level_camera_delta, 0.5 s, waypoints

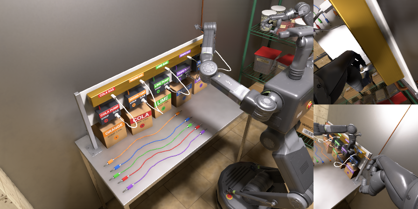R 653 645 1434, -46 88 -12, -86 -41 30, 18, tips 17 24 106, 17 70 108, 6 44 74, -10 40 66, -21 39 59. L 326 756 1452, 54 53 66, 43 -84 32, 2, tips 18 -34 106, 19 -57 108, 7 -45 63, -10 -43 56, -22 -42 51. Base. Camera 1103, -4 64 77, 100 6 0

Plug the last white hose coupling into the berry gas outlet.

R500500499499500500501t500500500i500501499m500500500r500500500l500500499 L497499504500500500498t503475483i505524481m500500500r500500500l500500500 B500500500
